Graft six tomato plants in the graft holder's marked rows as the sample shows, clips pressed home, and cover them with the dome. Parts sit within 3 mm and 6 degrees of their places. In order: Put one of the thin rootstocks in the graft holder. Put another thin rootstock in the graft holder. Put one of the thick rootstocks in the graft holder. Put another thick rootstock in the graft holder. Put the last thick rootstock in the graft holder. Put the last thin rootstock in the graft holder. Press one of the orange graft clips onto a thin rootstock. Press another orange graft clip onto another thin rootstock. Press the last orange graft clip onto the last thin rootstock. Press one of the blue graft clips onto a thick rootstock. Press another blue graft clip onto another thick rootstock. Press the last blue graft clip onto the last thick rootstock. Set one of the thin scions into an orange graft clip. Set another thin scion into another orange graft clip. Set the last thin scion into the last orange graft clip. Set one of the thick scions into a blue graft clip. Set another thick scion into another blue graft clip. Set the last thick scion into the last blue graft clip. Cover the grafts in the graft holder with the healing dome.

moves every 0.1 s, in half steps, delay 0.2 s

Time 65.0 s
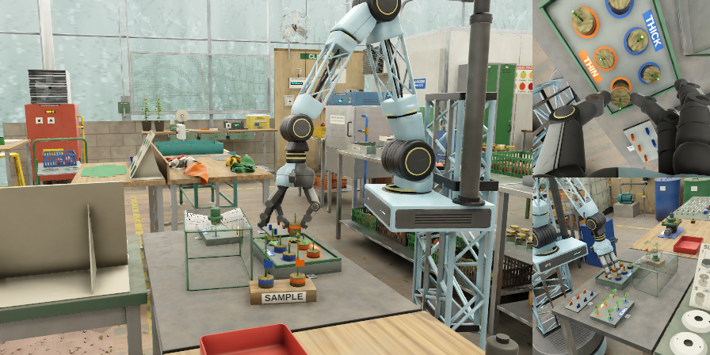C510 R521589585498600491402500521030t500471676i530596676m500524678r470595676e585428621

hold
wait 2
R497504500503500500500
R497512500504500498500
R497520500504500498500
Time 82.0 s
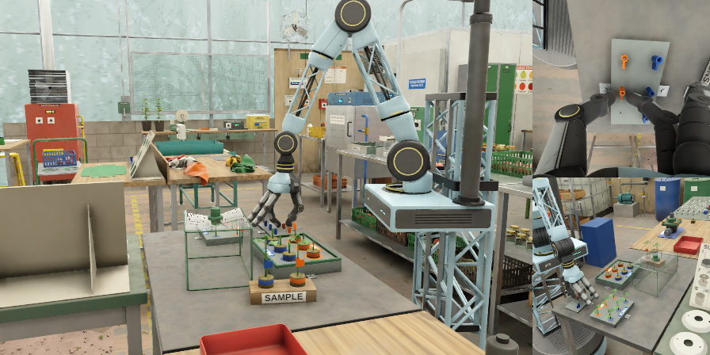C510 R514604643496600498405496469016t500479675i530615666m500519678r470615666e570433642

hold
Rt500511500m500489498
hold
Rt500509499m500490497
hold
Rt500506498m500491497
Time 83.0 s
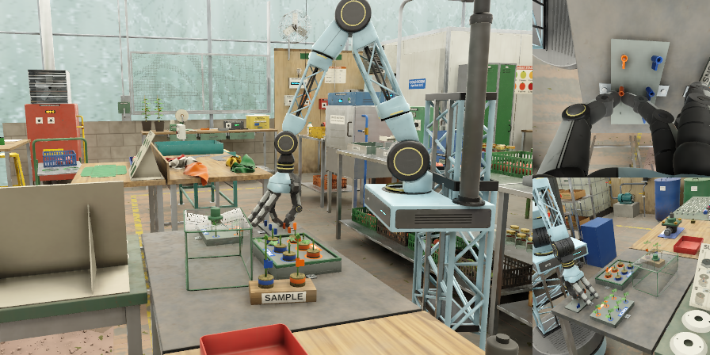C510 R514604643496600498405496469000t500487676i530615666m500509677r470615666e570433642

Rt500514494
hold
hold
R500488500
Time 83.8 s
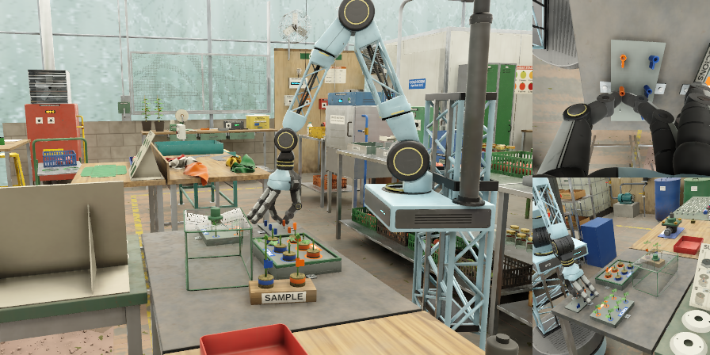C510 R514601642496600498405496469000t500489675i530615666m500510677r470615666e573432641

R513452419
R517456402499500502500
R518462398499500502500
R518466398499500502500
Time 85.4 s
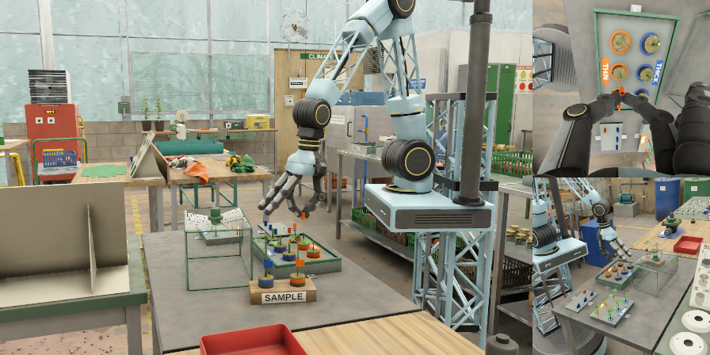C510 R526578571491600498406491469000t500489675i530615665m500510677r470615665e596426622

hold
hold
hold
hold
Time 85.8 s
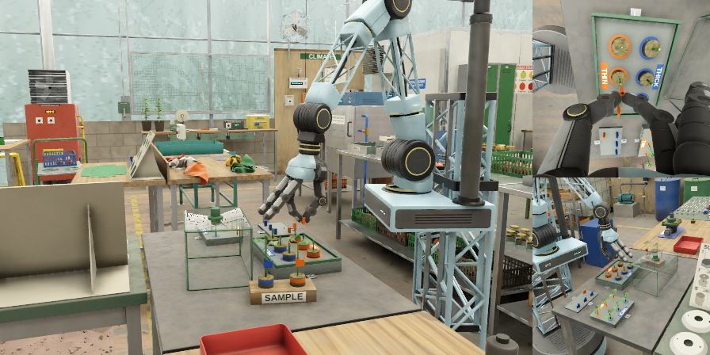C510 R526581570491600497406490469000t500489675i530615665m500510677r470615665e593426621

hold
hold
R497512500502500494500
R496522499504500491500
R496528499504500491500
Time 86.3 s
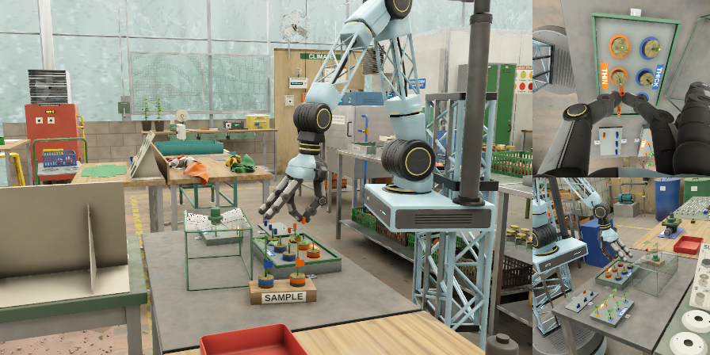C510 R527581570491600497406490469000t500489675i530615665m500510677r470615665e593426621

R500522500
R502516501
R500512500
R500510500
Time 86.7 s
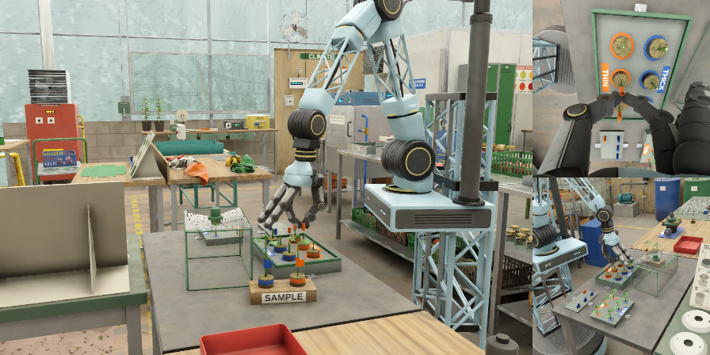C510 R526586570496600499405496468000t500489675i530615665m500510677r470615665e586428619

R502510501
R500512500
R500512500
R500510500
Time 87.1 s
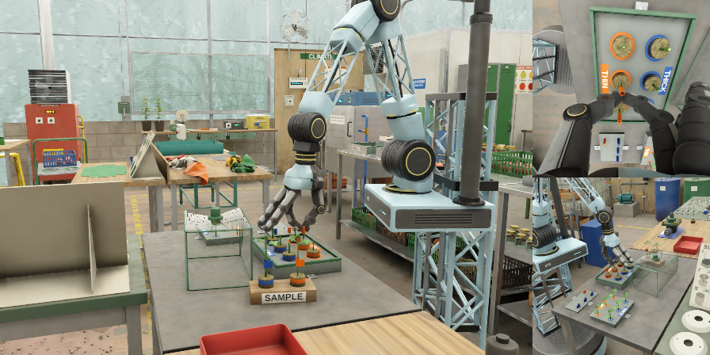C510 R526588570496600499405496468000t500489675i530615665m500510677r470615665e584429619

hold
R500498500
R500494500
R499490502
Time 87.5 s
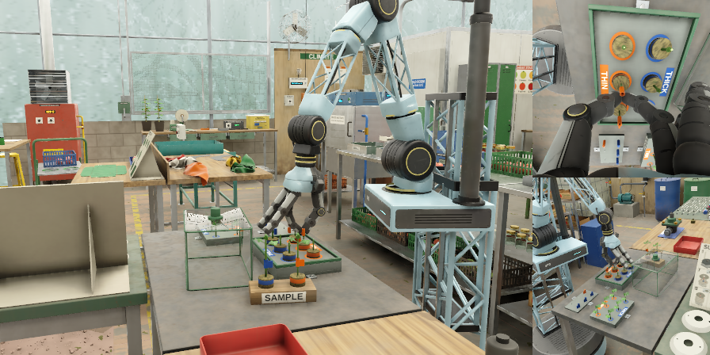C510 R526589570496600499405496468000t500489675i530615665m500510677r470615665e582429618

R499490502
hold
R500496500
hold
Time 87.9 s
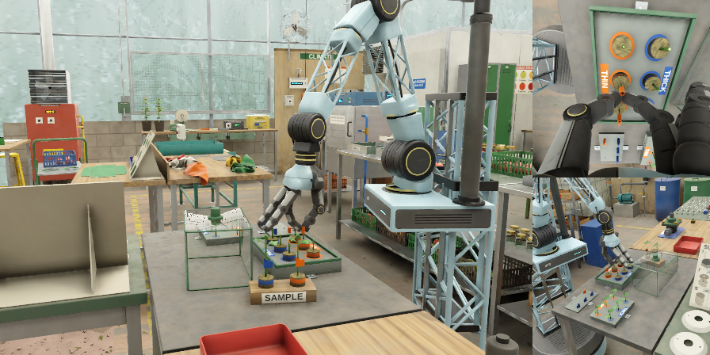C510 R526588570496600499405496468000t500489675i530615665m500510677r470615665e584429619

hold
hold
R503504500494500498500
R503506500490500498500
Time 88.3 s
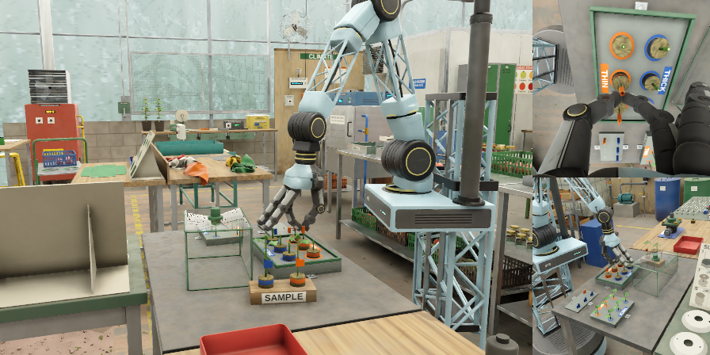C510 R526587570496600499405496468000t500489675i530615665m500510677r470615665e584429619

R502508501
R500508500496500499500
R500506500498500499500
hold
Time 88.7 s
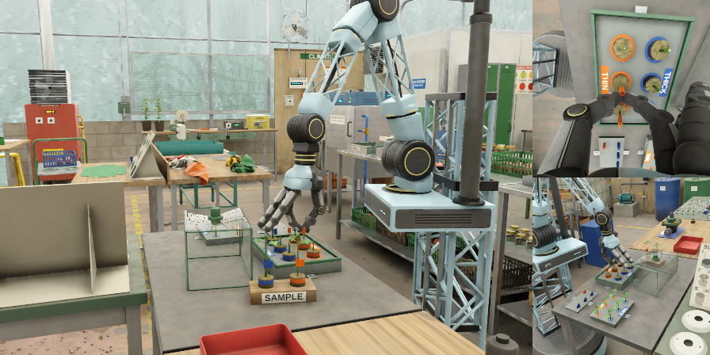C510 R526589570497600494405495469000t500489675i530615665m500510677r470615665e584429620

hold
hold
Rt500490500m500508500
Rt500488499m500507499
Rt500490498m500507499
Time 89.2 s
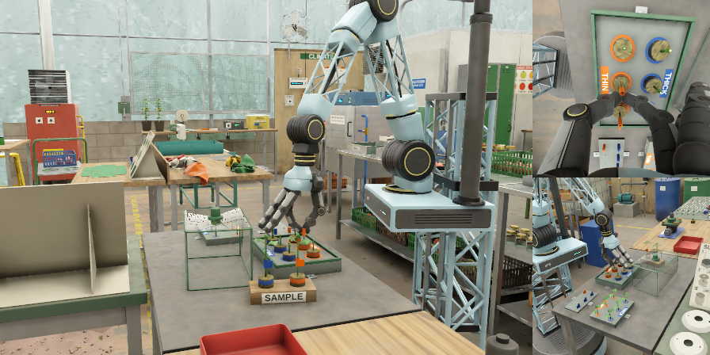C510 R526589570498600494405496469000t500489675i530615665m500510677r470615665e583429620

R500500500t500492500m500507501
Rt500498501m500503501
Rt500500502m500501502
Rt500502501m500499501
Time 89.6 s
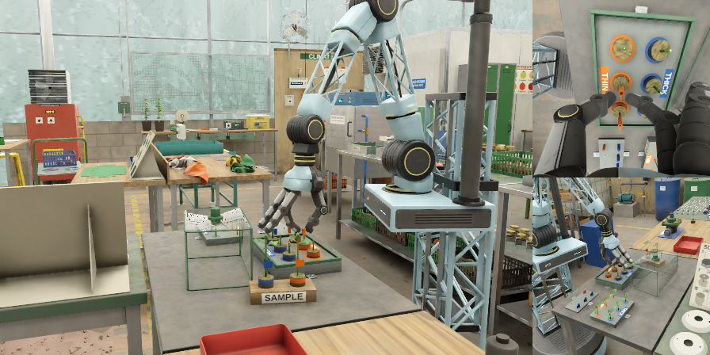C510 R526589570498600494405496469016t500479674i530615665m500518676r470615665e583429620

hold
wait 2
R500484500
R499468502
R499456516
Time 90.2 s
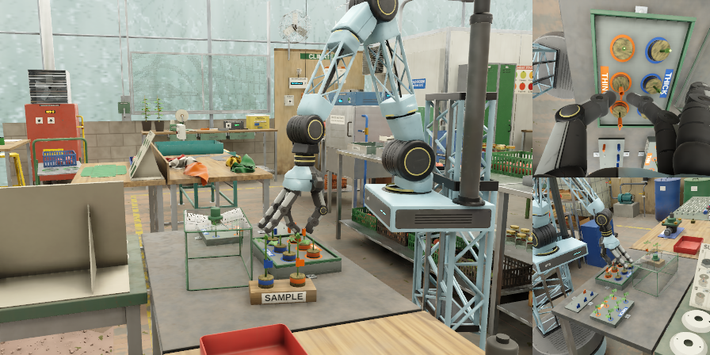C510 R526589570498600494405496469016t500479675i530615665m500519678r470615665e583429620

R496458537
R492472568503500500500
R486490593
R485508609503500500500
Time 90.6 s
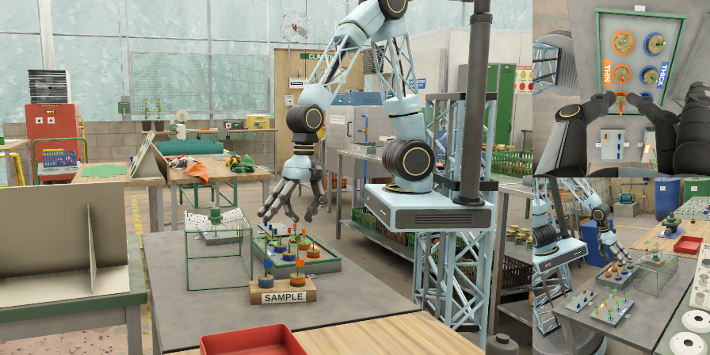C510 R526581575497600494405495469016t500479675i530615665m500519678r470615665e591427623

R487518613
R488526611503502502500
R486530610
R485534609504500501500
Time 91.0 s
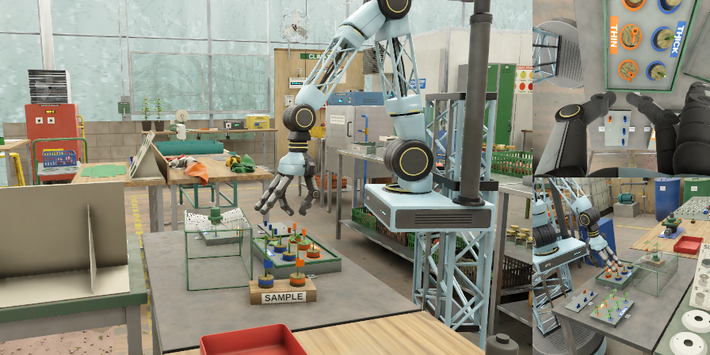C510 R523583597497600495405496469016t500479675i530615665m500519678r470615665e595426627

R486538607504500501500
R488544601504500501500
R488550590504500501500e447514534
R492556560504500501500e439518528
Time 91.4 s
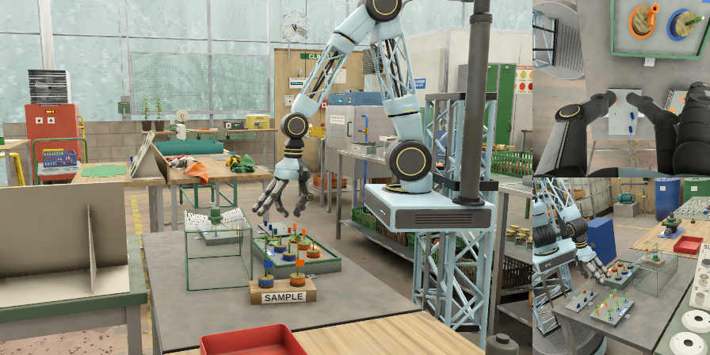C510 R520590619497600496405496469016t500479675i530615665m500519678r470615665e590427632

R495558531
R500548507
R500534500
R500518500
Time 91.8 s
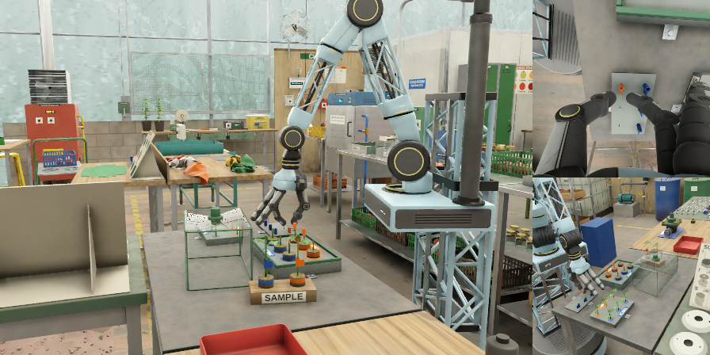C510 R518601630497600498405496469016t500479675i530615665m500519678r470615665e578430637

R500508500
hold
hold
hold
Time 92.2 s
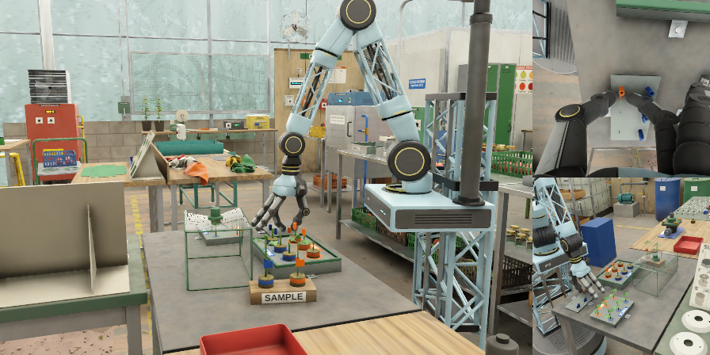C510 R518605630496600498405496469016t500479675i530615665m500519678r470615665e572432638

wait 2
Rt500510500m500489498
hold
Rt500508499m500490498
Rt500504499m500495499
Rt500506498m500491497
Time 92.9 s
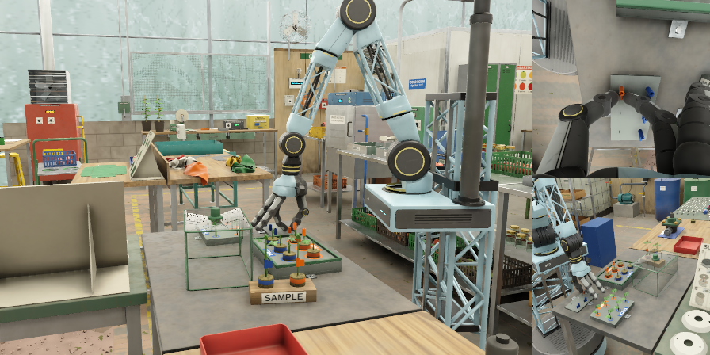C510 R518605630496600498405496469002t500485676i530615665m500511677r470615665e572432638

Rt500508497m500488495
Rt500511496m500486494
Rt500512495m500485493
Rt500514495
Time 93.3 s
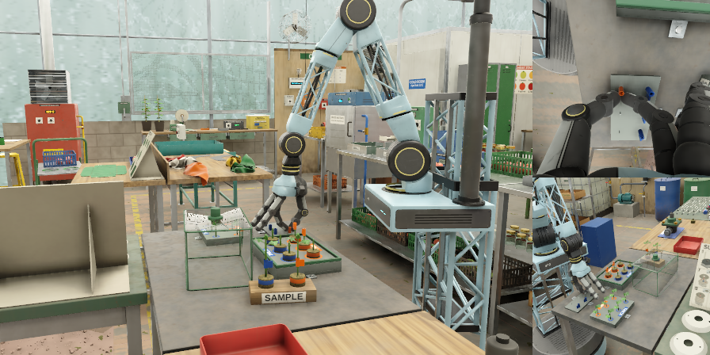C510 R518605630496600498405496469000t500487676i530615665m500509677r470615665e572432638

Rt500514494
hold
hold
R500486500
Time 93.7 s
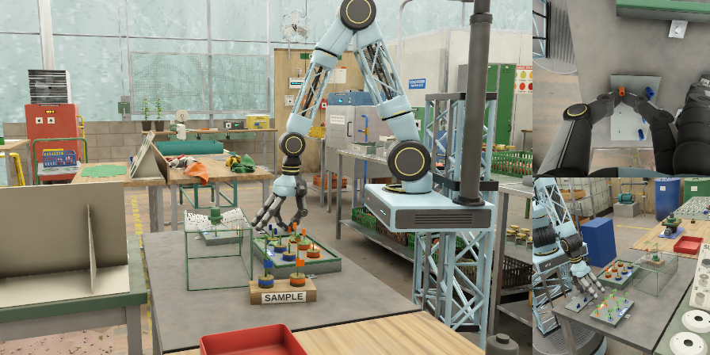C510 R518605630496600498405496469000t500489676i530615665m500510677r470615665e572432638

R501470498
R504450488
R505440472
R510438441499500502500
R515444415
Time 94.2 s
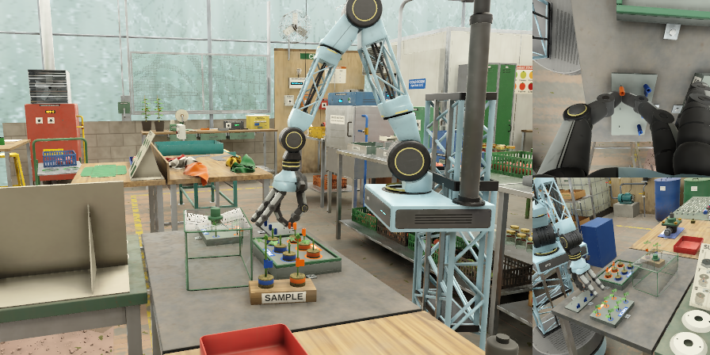C510 R519599629496600498405496469000t500489676i530615665m500510677r470615665e578430637

R517454399499500502500
R517462395499500502500
R519468393499500502500
R520470392499500502500
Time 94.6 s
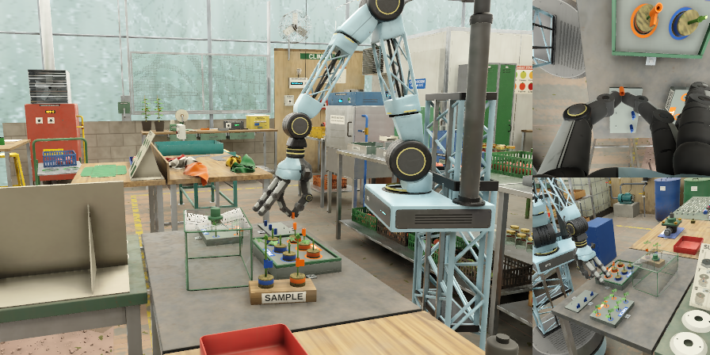C510 R521588614495600498405495469000t500489676i530615665m500510677r470615665e592426631

R518474391
R518476391497498500500
R518478391497498500500
R519480389
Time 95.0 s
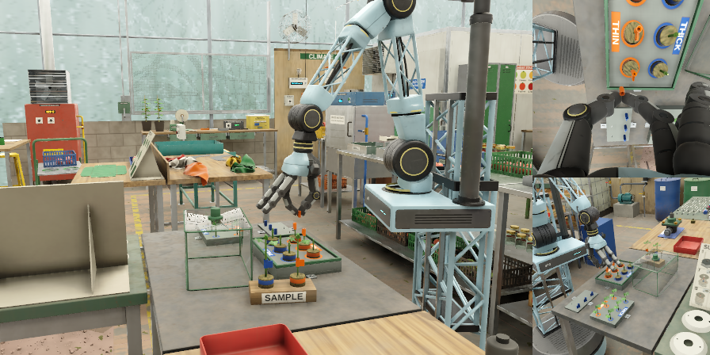C510 R525581592493600499405493469000t500489676i530615665m500510677r470615665e598425626

R521486390498500503500
R519492393
R515500408
R512512428497500500500
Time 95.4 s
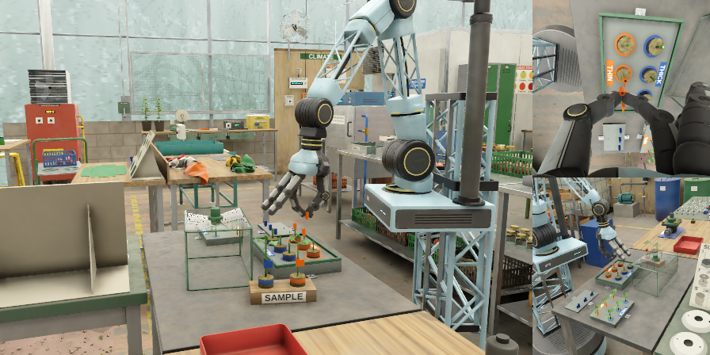C510 R529577569492600498405492469000t500489676i530615665m500510677r470615665e597425622

R507520459
R506520485
R501514498
hold
